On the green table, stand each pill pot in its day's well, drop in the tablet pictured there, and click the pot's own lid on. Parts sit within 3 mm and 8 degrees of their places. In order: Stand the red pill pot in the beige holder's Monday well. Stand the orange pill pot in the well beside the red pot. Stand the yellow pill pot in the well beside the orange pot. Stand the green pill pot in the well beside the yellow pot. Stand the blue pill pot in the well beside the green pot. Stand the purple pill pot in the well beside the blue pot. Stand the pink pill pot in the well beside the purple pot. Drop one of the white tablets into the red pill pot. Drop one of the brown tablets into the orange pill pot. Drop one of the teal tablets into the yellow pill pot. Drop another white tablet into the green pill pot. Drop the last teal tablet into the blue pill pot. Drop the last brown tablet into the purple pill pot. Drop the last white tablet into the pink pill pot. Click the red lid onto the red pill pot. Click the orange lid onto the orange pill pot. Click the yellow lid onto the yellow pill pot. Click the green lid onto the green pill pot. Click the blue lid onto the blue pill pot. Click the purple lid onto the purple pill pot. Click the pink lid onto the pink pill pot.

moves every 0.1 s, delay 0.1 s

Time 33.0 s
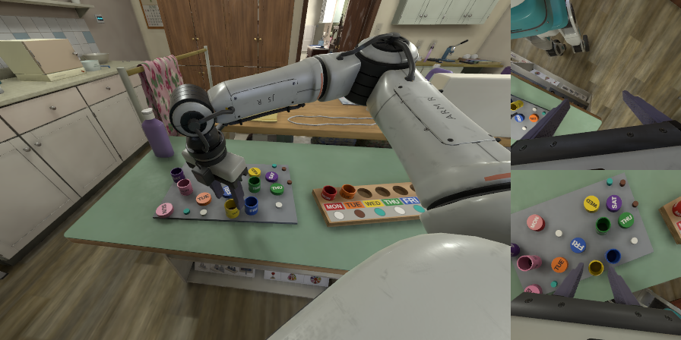C540 R487591326510598517585501447059e553515330 L406548260500600500415500447128e384508193 E468540

R501519499
R500514500
hold
R500502500
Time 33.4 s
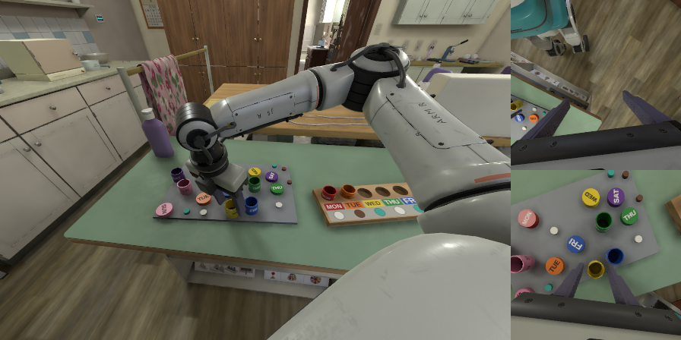C540 R487598326511598517585500447059e552518331 L406548260500600500415500447128e384508193 E468540

R500500500499499500477
R500500500
R500500500500500500500
hold
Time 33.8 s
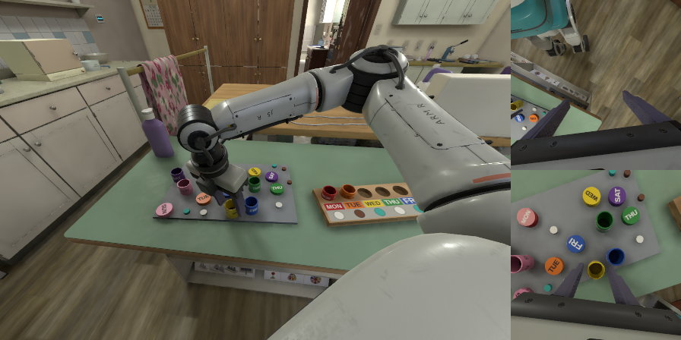C540 R487599326510598517585500448059e552518331 L406548260500600500415500447128e384508193 E468540

hold
hold
hold
hold
R500486500
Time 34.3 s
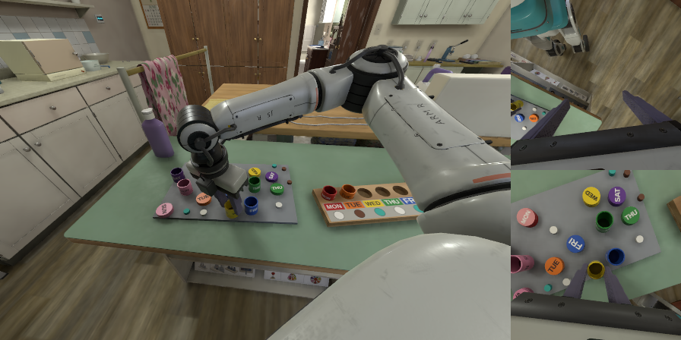C540 R487599326510598517585500448039e552518331 L406548260500600500415500447128e384508193 E468540

R500473500
R501468501
R505472501
R518482503500501500500e519490497
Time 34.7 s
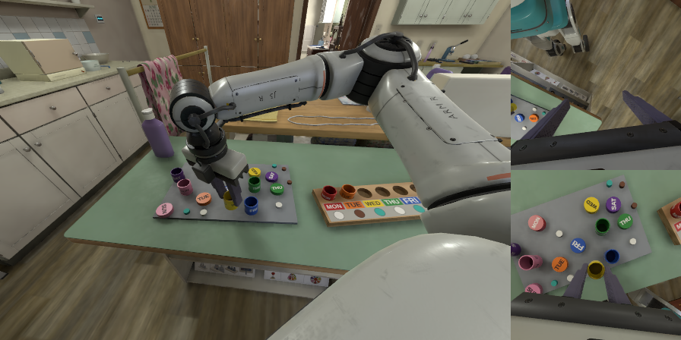C540 R488586326510598517585500448039e555513330 L406548260500600500415500447128e384508193 E468540

R533492505500502500500
R545498507500504500500
R552500509500505500500
R555501509500505499500
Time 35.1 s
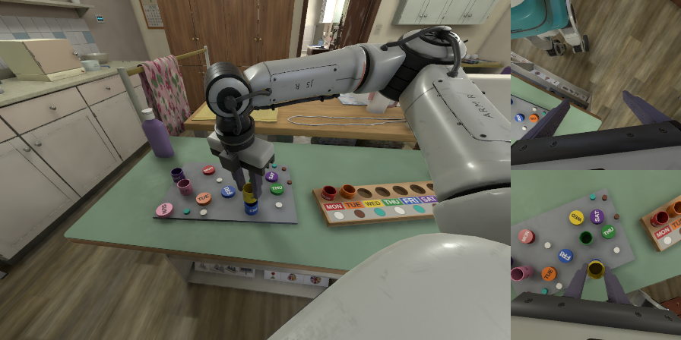C540 R506584329510598517583501444039e574514328 L406548260500600500415500447128e384509193 E468540

R555500509500506499500
R555500509500507499500
R555500508500507499500e551514478
R555500508500507499500
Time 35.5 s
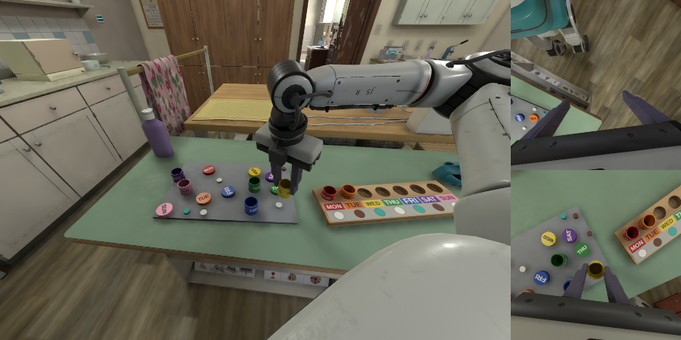C540 R530585333512598516577501436039e597521321 L406548260500600500415500447128e384509193 E468540

R555500509500507499500
R555500510499507499500
R555500510500507499500
R555500509500507499500
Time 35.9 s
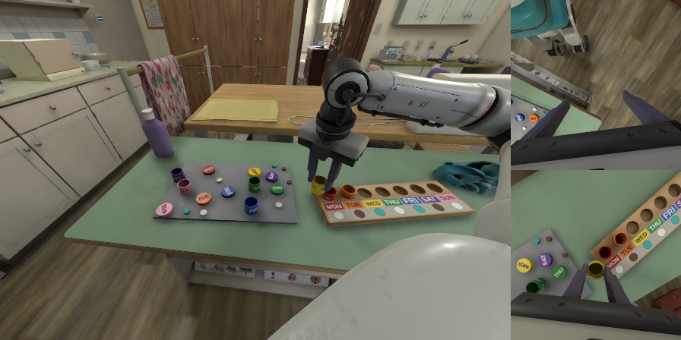C540 R555585337513598514570501428039e616533307 L406548260500600500415500447128e384509193 E468540

R555499509500506499500
R555499510500506499500
R554500510501505499500
R548501509501504499500
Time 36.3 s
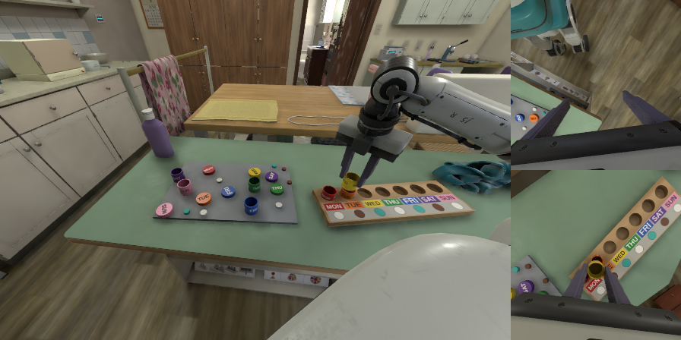C540 R578585340514598512563501422039e627544292 L406548260500600500415500447128e384509193 E468540

R539502507500503498500
R525510505e507502484
R513518503e507497485
R505518501e504496491
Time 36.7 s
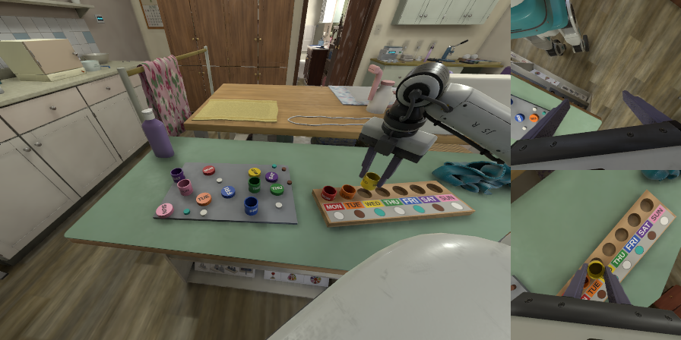C540 R590589342516598512561500421039e630547284 L406548260500600500415500447128e384509193 E468540

R501514501
R499508501
hold
hold
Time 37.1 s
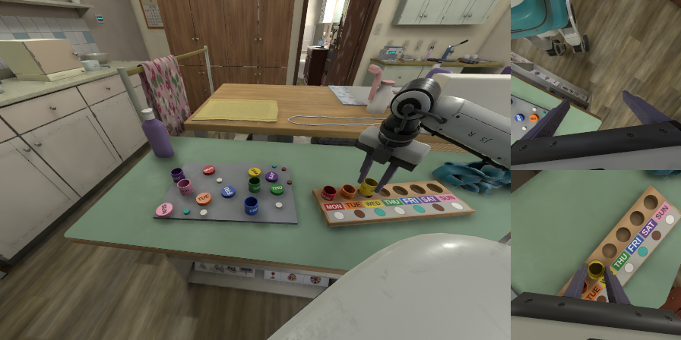C540 R591593343516598512561500421039e631546283 L406548260500600500415500447128e384509193 E468540

hold
R500501500
R500502500
R500504500
R500505500
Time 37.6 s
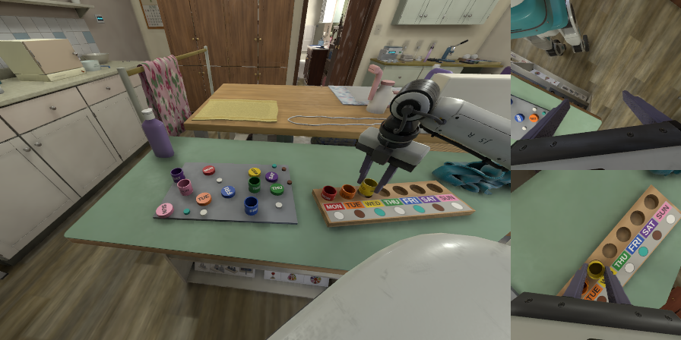C540 R590594343516598512561500421039e631546283 L406548260500600500415500447128e384509193 E468540

R500505500
R500505500
R500506500
R500506500
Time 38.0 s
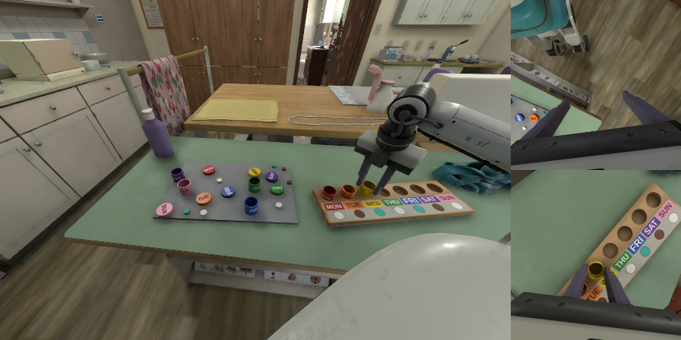C540 R590597343516598512561500421039e631546282 L406548260500600500415500447128e384509193 E468540

R500506500
R500505500500500501513
hold
R500501500500500500500
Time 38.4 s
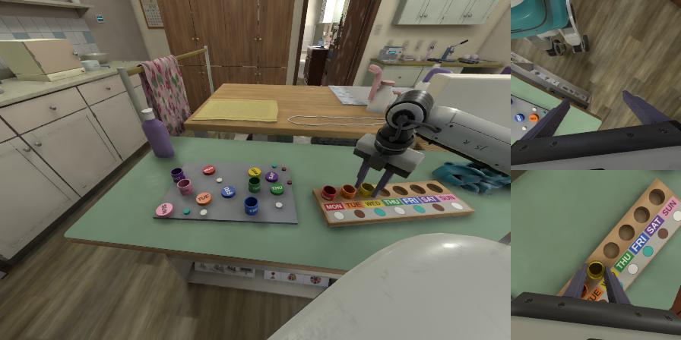C540 R590599343515598512561500421039e631546281 L406548260500600500415500447128e384509193 E468540

R500500500
hold
hold
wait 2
R499487500
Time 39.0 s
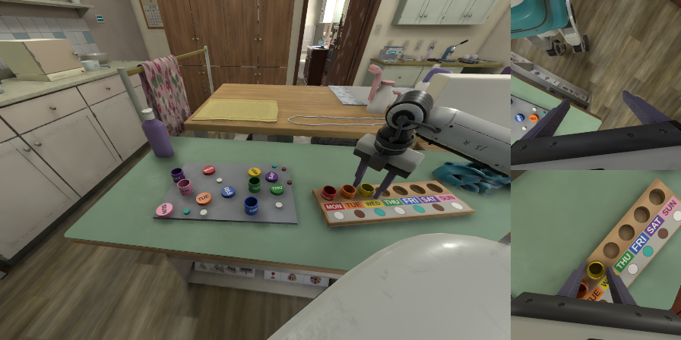C540 R590599343516598512561500421052e631546281 L406548260500600500415500447128e384509193 E468540

R497475500
R486474501500499500500
R473479502500497500507
R459487504500494500500
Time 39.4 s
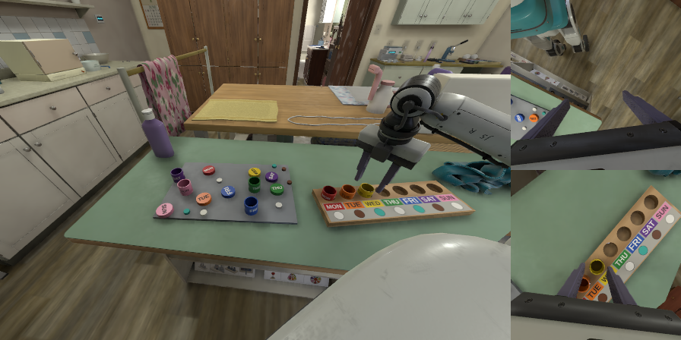C540 R586589343515598512562500422052e629544288 L406548260500600500415500447128e384509193 E468540

R450495505500492500500
R447500504500490500500
R446501504500488500500
R446500504500487500500
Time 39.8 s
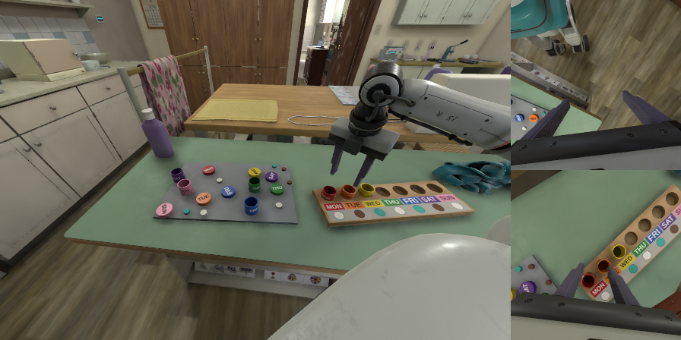C540 R565587345514598514572500431059e619537304 L406548260500600500415500447128e384508193 E468540

R446500505500487501500e468482533
R446500505500487501500
R447499505500487501500
R446500504500487501500
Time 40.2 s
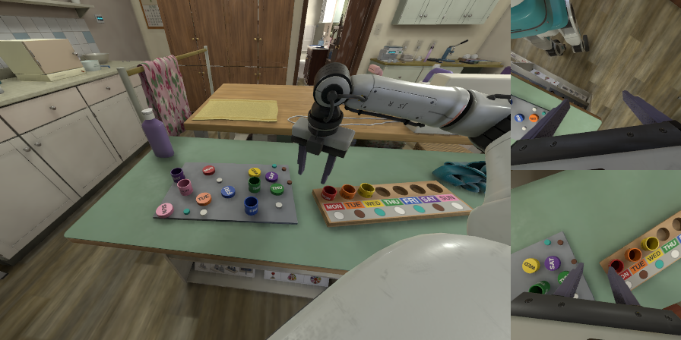C540 R541587347511598517584499446059e603529319 L406548260500600500415500447128e384508193 E468540

R446501505500487501500
R447501505500488501500
R449502504500490501500
R456504504501493501500
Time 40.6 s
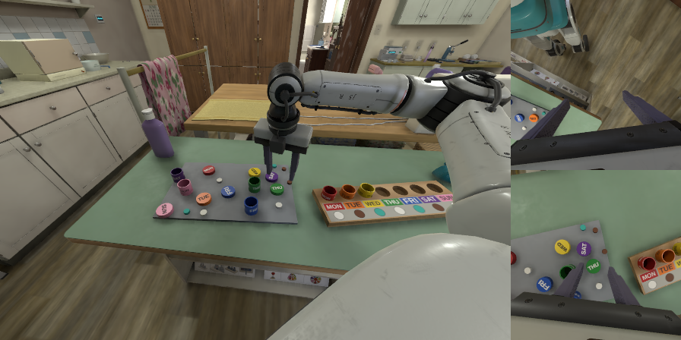C540 R517587348508598518593499463059e584526328 L406548260500600500415500447128e384508193 E468540

R465506503501495501500
R476507502
R487508502500499500500
R495505501
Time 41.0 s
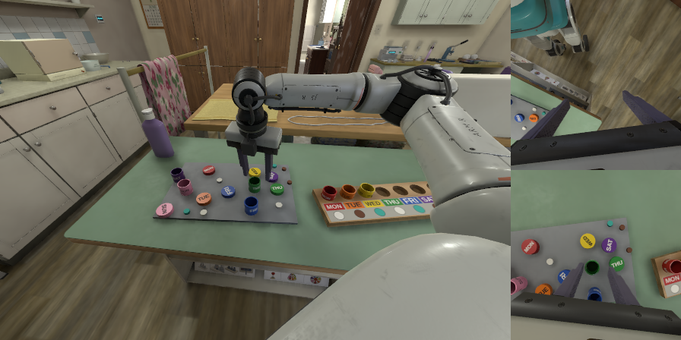C540 R504590349506598519595500469059e574526331 L406548260500600500415500447128e384508193 E468540

hold
R500500500
hold
R500502500
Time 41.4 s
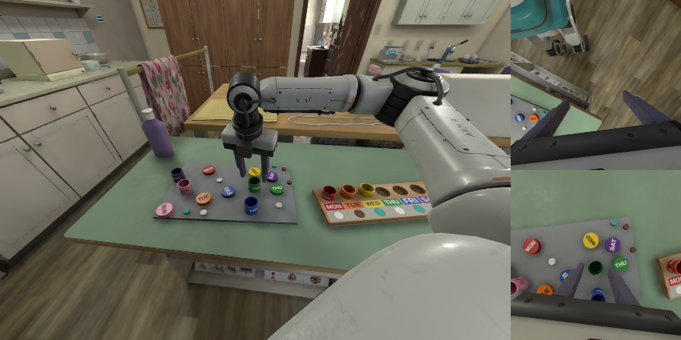C540 R503591350506598519595500469059e573526332 L406548260500600500415500447128e384509193 E468540

R500509500
R500517500e502502500
R501518500e502503500
R500513500
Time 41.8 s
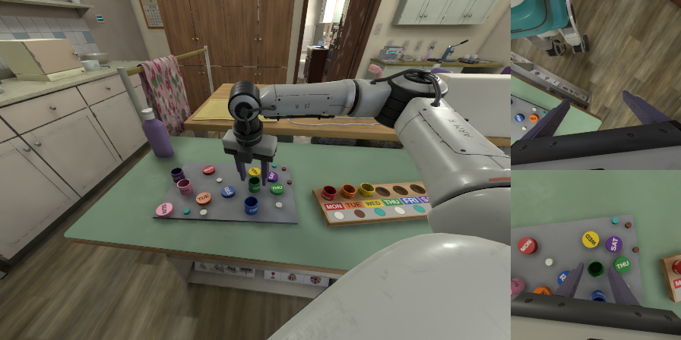C540 R503596350506598519595500469059e573527332 L406548260500600500415500447128e384508193 E468540

R500507500
hold
R500500500
R500500500500500500477
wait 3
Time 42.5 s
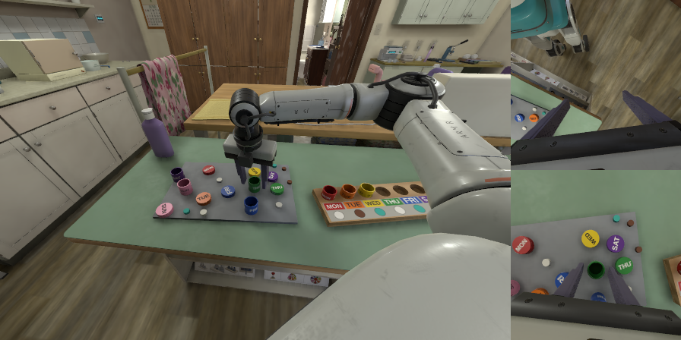C540 R503598350506598519595500469059e573528332 L406548260500600500415500447128e384508193 E468540

hold
hold
hold
hold
R503488500
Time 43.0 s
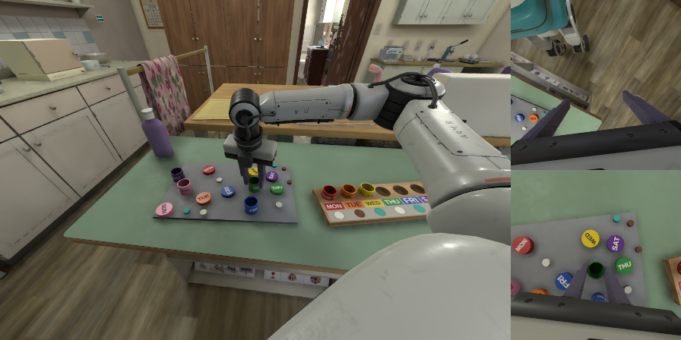C540 R503598350506598519595500469039e573528332 L406548260500600500415500447128e384508193 E468540

R509476500
R522472499500502501500
R536474497500504500500
R546481497500506500500
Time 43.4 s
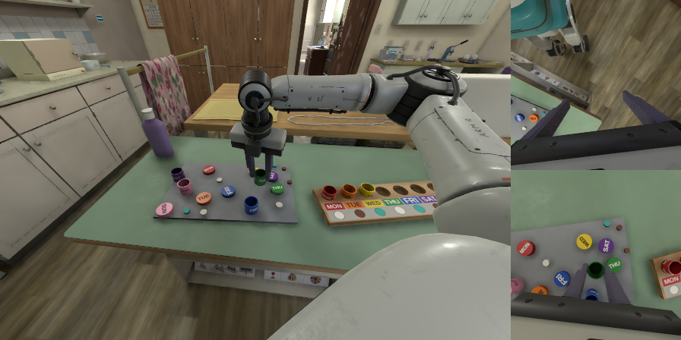C540 R512587349506598519594500466039e583525329 L406548260500600500415500447128e384508193 E468540

R550489497500507500500
R552495497500509499500
R552498497499510499500
R552500497499510499500
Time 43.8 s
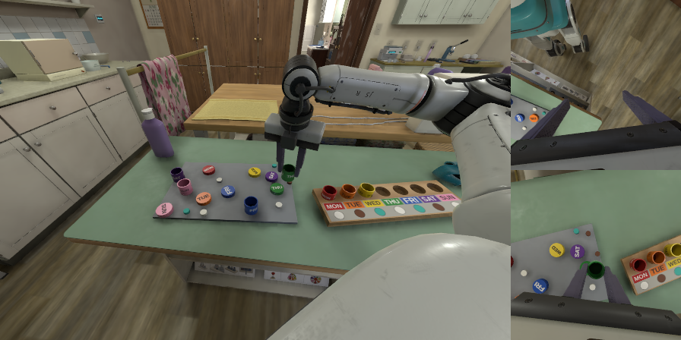C540 R532584348508598518590501456039e597527323 L406548260500600500415500447128e384508193 E468540

R552500497500511499500
R552500497500511499500
R552500497500511499500
R552500497500511500500
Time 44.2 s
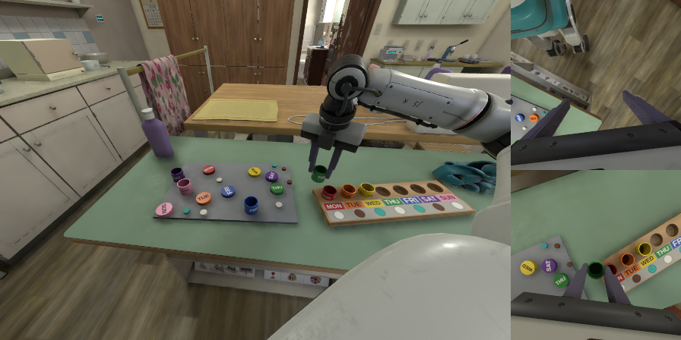C540 R558584347512598516580500440039e617535307 L406548260500600500415500447128e384508193 E468540

R552500497500511500500
R552501496499511499500
R552500497500510499500
R552500497500509499500
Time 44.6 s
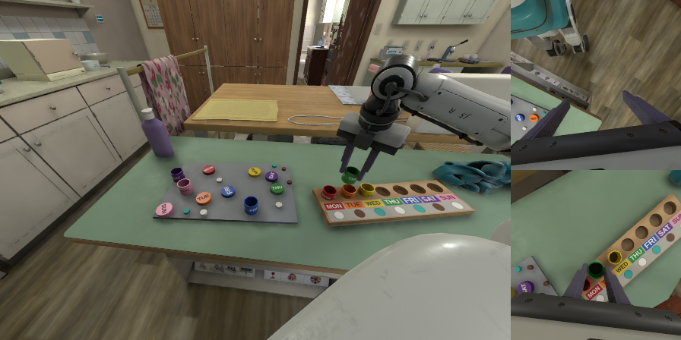C540 R581584345513598514570501428039e627542291 L406548260500600500415500447128e384508193 E468540

R551501497500508499500
R547502497500506499500
R541504498500505499500e509498473
R528511498e507492478
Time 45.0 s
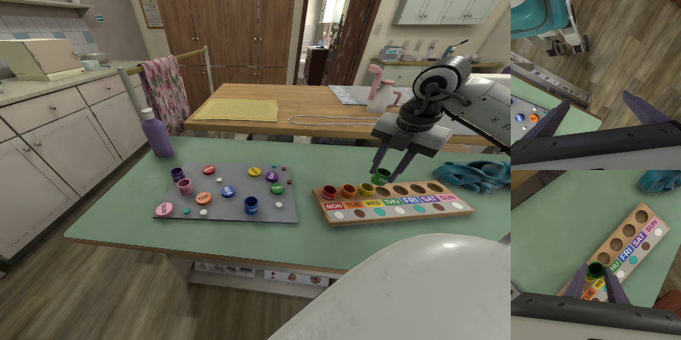C540 R601586344515598512562500422039e632545278 L406548260500600500415500447128e384509193 E468540

R516518499500502499500e505491483
R506518500500501500500e503493490
R501514501e502494493
R500508500
